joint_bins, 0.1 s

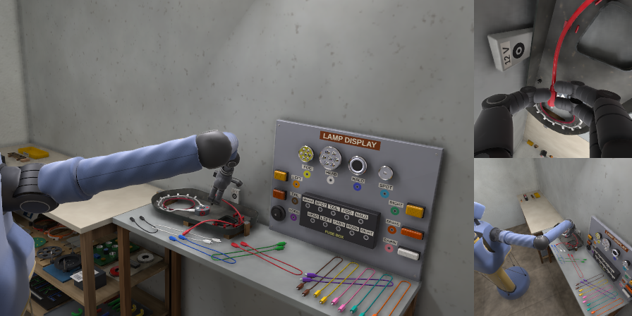R joints 41 112 -54 97 -45 23 -58, 551 -886 109, 51 12 -85, -77 51 -39, 4, tips 0 -15 159, 15 11 161, -15 13 161. Torso joints 593. Base. Camera -1273 -596 832, 94 -19 -28, -19 -98 4

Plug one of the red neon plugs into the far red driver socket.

129 129 125 130 132 125 127 0 128 128 128 128 128 128 128 128 128 128 128 128 128
